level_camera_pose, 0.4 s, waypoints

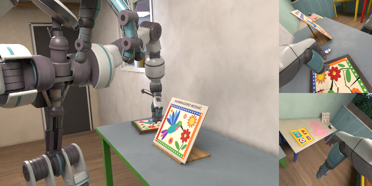R -61 -8 415, 0 100 0, 75 0 -66, 119, tips 21 -14 152, 30 130 154, 6 130 155. L 82 456 1575, -18 98 -6, -31 0 95, 9, tips 22 -38 152, 23 -79 154, 9 -54 92. Base. Camera 538, -1 16 99, 100 6 0
R485498354500600500575500434119t500500500i500500500m500500500 L520614644482598494469500595009t500500500i500500500m500500500 B500500500

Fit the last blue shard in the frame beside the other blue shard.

L523615620479597490456500590006t500496500i500504500m501500500
